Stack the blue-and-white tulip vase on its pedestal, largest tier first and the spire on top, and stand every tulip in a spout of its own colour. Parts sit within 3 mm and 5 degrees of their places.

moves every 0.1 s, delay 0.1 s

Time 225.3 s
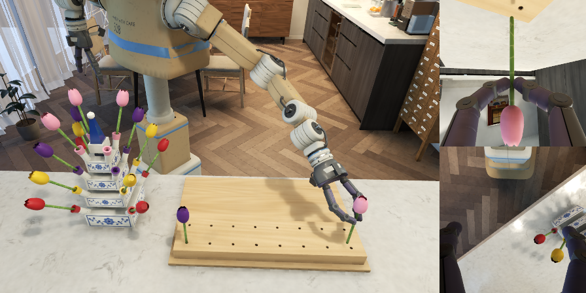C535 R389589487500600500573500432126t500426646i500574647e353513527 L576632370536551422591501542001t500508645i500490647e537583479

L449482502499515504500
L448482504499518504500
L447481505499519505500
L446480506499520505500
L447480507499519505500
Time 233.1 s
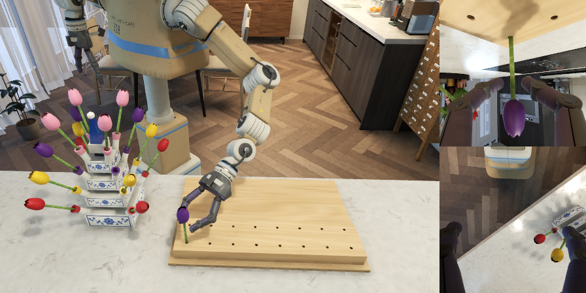C535 R389589487500600500573500432126t500426646i500574647e353513527 L478646375442550436574500433022t500519646i500481647e530588470

hold
L500498502
hold
Lt500494500i500506500
hold
Lt500494500i500506500
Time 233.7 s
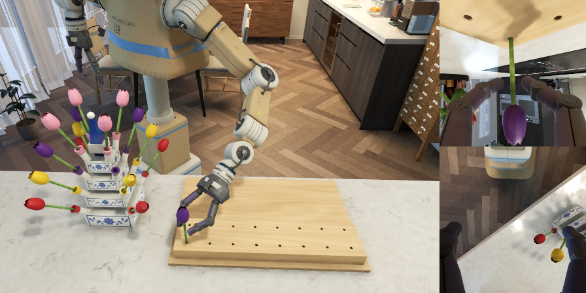C535 R389589487500600500573500432126t500426646i500574647e354513527 L478646374442550436574500433017t500517647i500483647e530588470

Lt500494499i500506499
Lt500494499i500506499
Lt500494500i500506500
Lt500495500i500505500
Lt500498499i500505498
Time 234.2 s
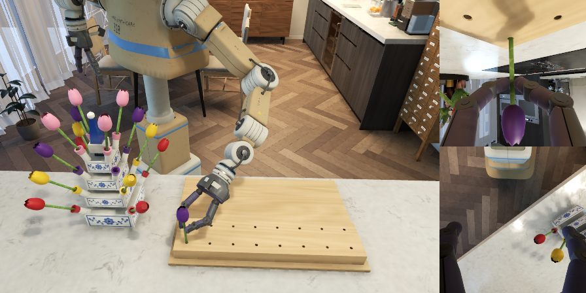C535 R389589487500600500573500432126t500426646i500574647e354513527 L478646374442550436574500433003t500509647i500489647e530588470

Lt500496497i500509495
hold
L500492501t500492497i500510496
L500483501i500509497
L500474502
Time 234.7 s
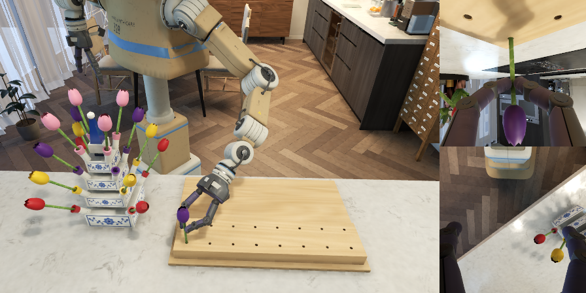C535 R389589487500600500573500432126t500426646i500574647e354513527 L478645374442550436574500433001t500509646i500491646e531587471

L499468502
L495463505501501501500
L487458509504502503500
L478456515507504505500
L472458520510505508500
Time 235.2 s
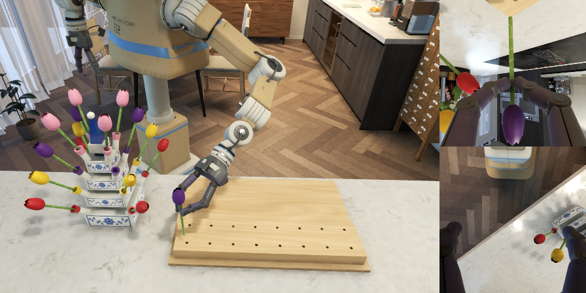C535 R389589487500600500573500432126t500426646i500574647e354513527 L474627376440551439573505432001t500508646i500491647e537580471

L469461525511506510500
L468462528511507511500
L467462527510507512500
L467461523510506512500
L465462516508505512500
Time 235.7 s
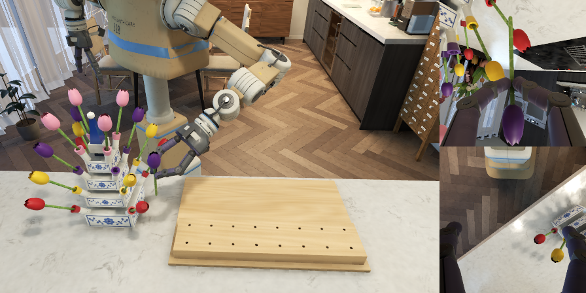C535 R389589487500600500573500432126t500426646i500574647e354513527 L458608389425549455563530428001t500508646i500491647e538576467

L464466507506504510500
L467474502504502508500
L472482500
L481492501500501502500
L489501504
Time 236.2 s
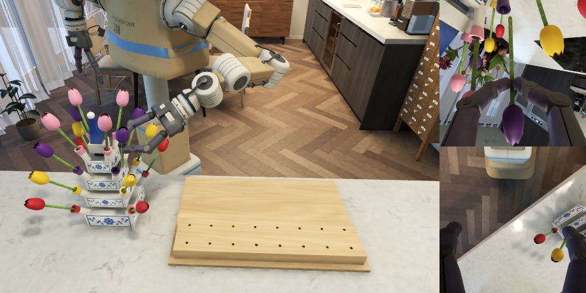C535 R389589487500600500573500432126t500426646i500574647e354513527 L441595391418542462555543429001t500508646i500491647e534574458

L495506505
hold
hold
hold
L499505504499499501500
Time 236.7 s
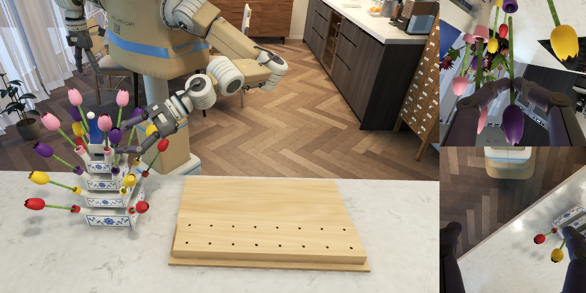C535 R389589487500600500573500432126t500426646i500574647e354513527 L439597392417542462555544429001t500508646i500491647e534575459

L498512507499499502500
L497516508
L496516508
L495515508
L495514508
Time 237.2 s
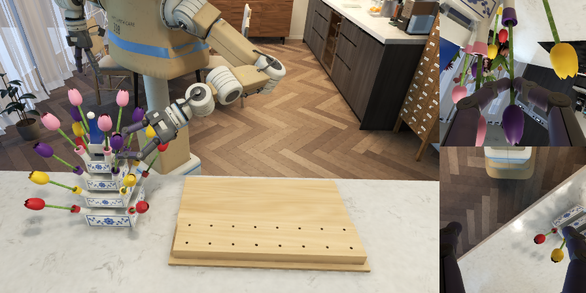C535 R389589487500600500573500432126t500426646i500574647e354513527 L438604394417540461554544429001t500508646i500491647e533580463

L495511506
L497508505
L498503504
hold
hold
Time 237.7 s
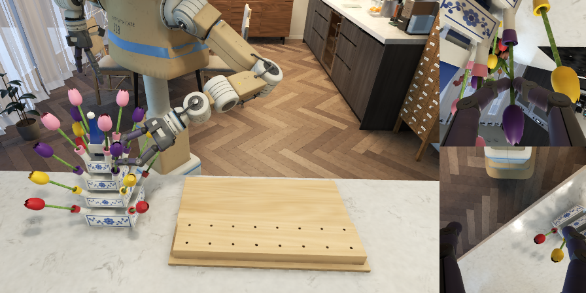C535 R389589487500600500573500432126t500426646i500574647e354513527 L436609396417540461554544429001t500508646i500491647e532583464

hold
Lt500497499i500505498
Lt500501500i500501500
Lt500502500i500498500
Lt500504500i500496500
Lt500510499i500489499
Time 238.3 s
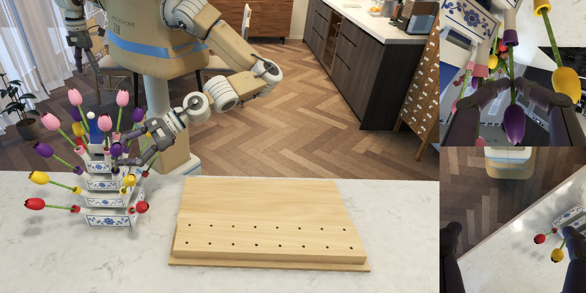C535 R389589487500600500573500432126t500426646i500574647e354513527 L436609396417540461555544429005t500510646i500489647e532583464

Lt500510500
Lt500507500i500494500
hold
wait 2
L508495505t500512500i500489500
L517491509t500524500i500477500
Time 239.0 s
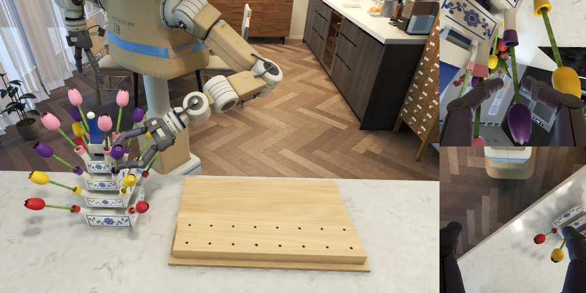C535 R389589487500600500573500432126t500426646i500574647e354513527 L436609396417540461555544429023t500520646i500481647e533582465

L527489512t500527500i500473500
L534488512
L544490509
L551492506
L555492505e511490523
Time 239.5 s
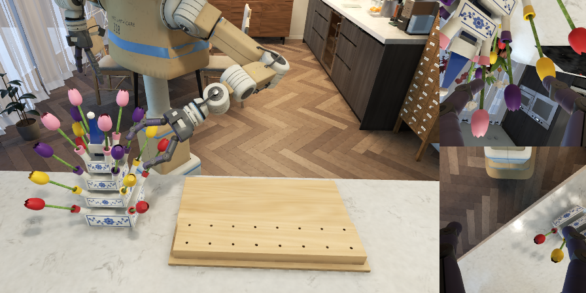C535 R389589487500600500573500432126t500426646i500574647e354513527 L453604400417540461555544429078t500548646i500453647e540577477

L556492505e505498520
L549492505e502502514
L541493505e501502508
L530495504e500501503
L520496503e500499501
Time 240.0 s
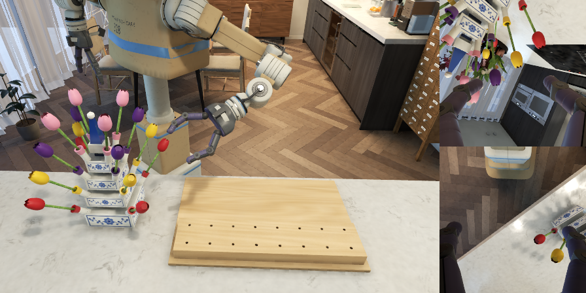C535 R389589487500600500573500432126t500426646i500574647e354513527 L479601402417540461555544429079t500548646i500453647e542577485

L510497502500500500500
hold
L500499502
hold
hold
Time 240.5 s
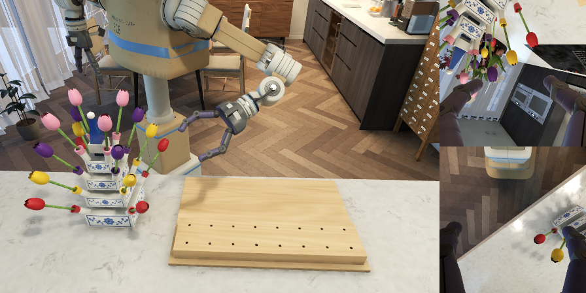C535 R389589487500600500573500432126t500426646i500574647e353513527 L482601402417540461555544429079t500548646i500453647e542577485

hold
hold
hold
hold
hold
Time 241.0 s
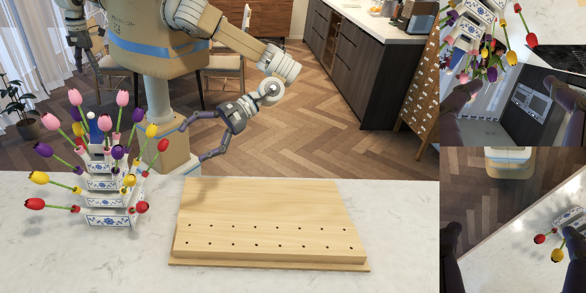C535 R389589487500600500573500432126t500426646i500574647e354513527 L482601402417540461555544429079t500548646i500453647e542577485

done
